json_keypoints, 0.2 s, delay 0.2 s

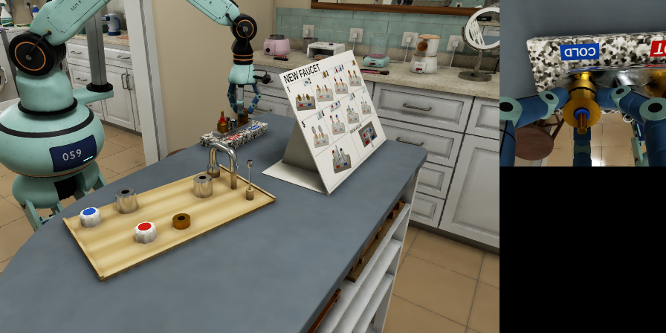R 414 393 920, -1 -1 -100, -50 -87 1, 31, tips 0 -24 147, 19 11 146, -21 11 146. Camera 1140 -494 1292, -55 70 -45, 79 62 0
{"arm": {"points": [415.0, 394.5, 1040.2, 426.6, 415.3, 919.9, 401.1, 371.3, 920.6], "thumb": [0.0, -24.0, 146.6], "index": [19.3, 11.0, 145.9], "middle": [-21.2, 11.5, 146.3]}}

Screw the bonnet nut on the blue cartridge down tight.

{"arm": {"points": [414.9, 396.0, 1040.2, 410.9, 426.3, 919.6, 416.3, 361.2, 920.8], "thumb": [0.0, -32.3, 146.7], "index": [27.5, 16.3, 146.1], "middle": [-27.5, 15.1, 146.4]}}
